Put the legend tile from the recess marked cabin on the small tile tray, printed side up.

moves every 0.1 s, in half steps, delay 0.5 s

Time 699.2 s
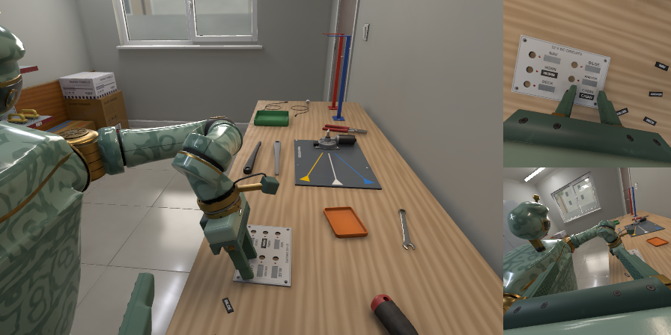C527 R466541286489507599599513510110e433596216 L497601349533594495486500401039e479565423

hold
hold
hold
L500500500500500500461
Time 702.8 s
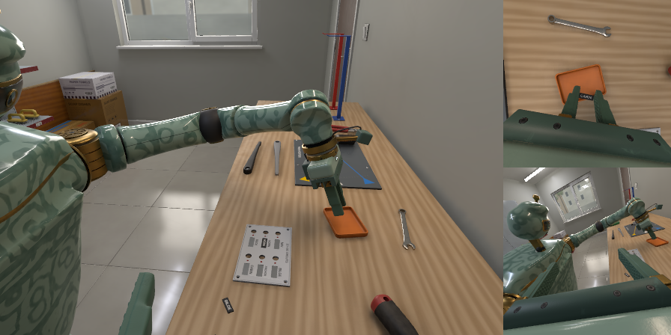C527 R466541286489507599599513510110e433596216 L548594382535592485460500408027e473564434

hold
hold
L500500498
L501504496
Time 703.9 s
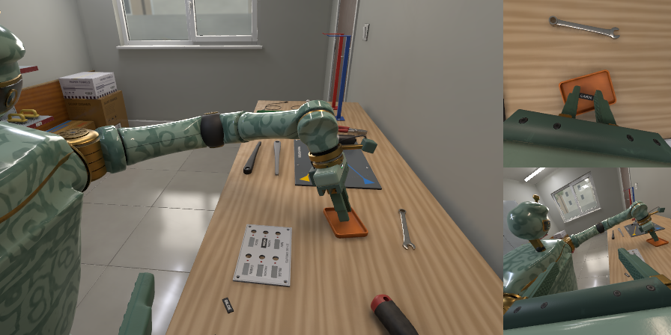C527 R466541286489507599599513510110e433596216 L550599382536592484459500409027e474566434

L500504500
L498498500
hold
hold
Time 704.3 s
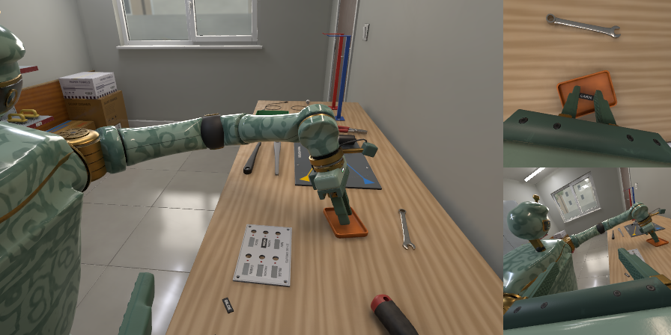C527 R466541286489507599599513510110e433596216 L550600382536592484459500409027e474567434

L500498502
hold
hold
L498498500500500500510
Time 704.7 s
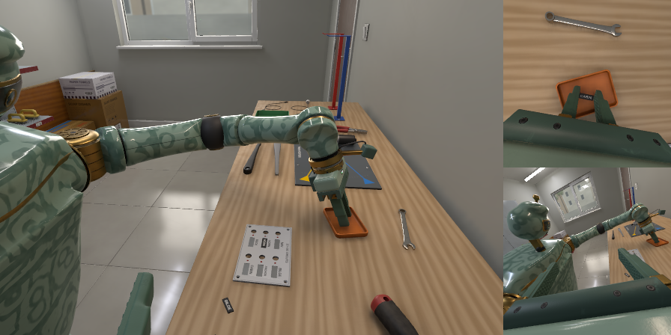C527 R466541286489507599599513510110e433596216 L550601382536592484459500409027e474567434

L498498500500502500506
hold
hold
hold
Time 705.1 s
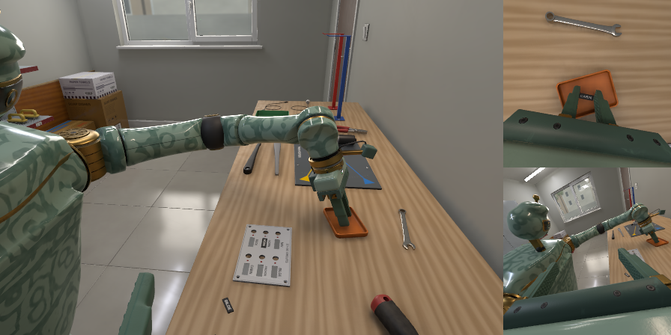C527 R466541286489507599599513510110e433596216 L550601382536592484459500409027e474567434

L500484500
L500466500
L491440502
L480416506500500500533
L473412511
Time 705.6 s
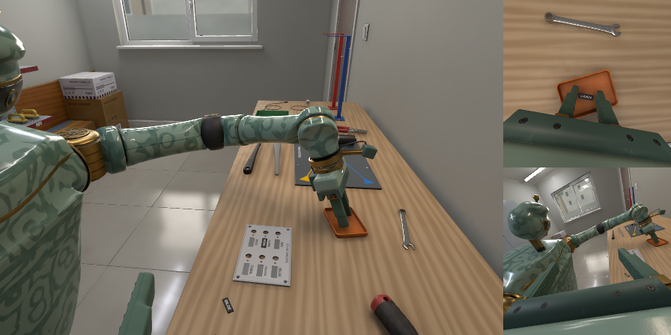C527 R466541286489507599599513510110e433596216 L550601382536592484458500409033e474567434

L471424511
L480452508
L491482504
hold
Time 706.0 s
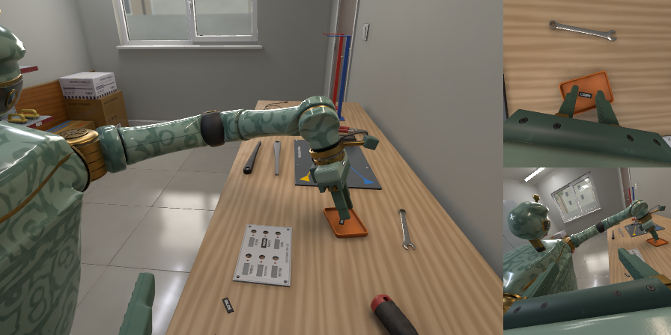C527 R466541286489507599599513510110e433596216 L550594382536592484458501409033e474563433

hold
L498498500498500500500
hold
hold
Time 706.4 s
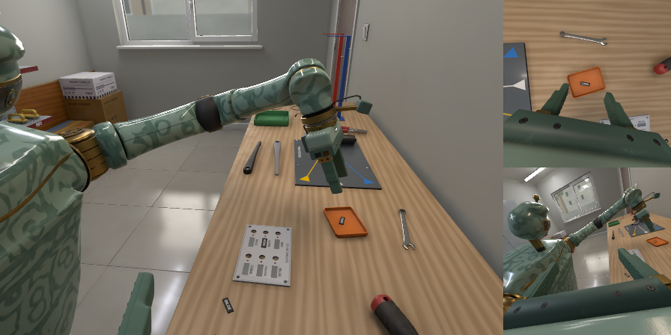C527 R466541286489507599599513510110e433596216 L545578384536592484458501409066e472555436

hold
hold
hold
hold
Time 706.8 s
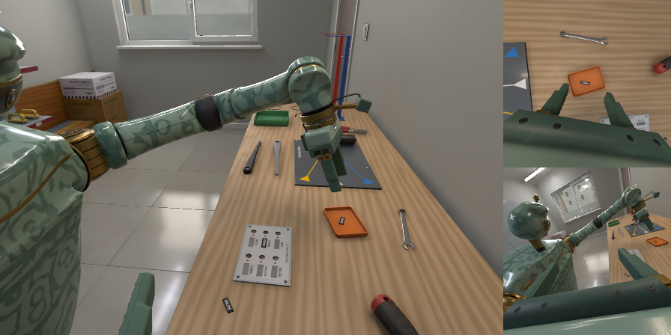C527 R466541286489507599599513510110e433596216 L545578384536592484458500409066e471555436

hold
hold
hold
hold
